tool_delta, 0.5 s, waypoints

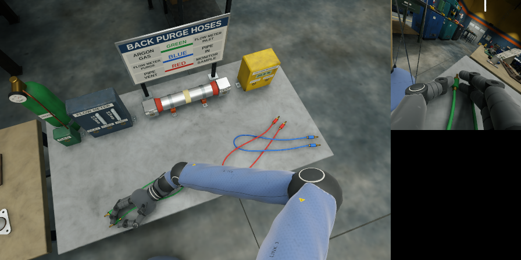R -317 972 9, -78 34 -53, -63 -42 65, 9, tips 0 -15 176, 15 16 178, -15 16 179. Base. Camera 992, -1 92 38, 100 1 0

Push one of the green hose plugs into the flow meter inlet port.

R496499501500500499491t500504499i500492498m500493498 B500500500
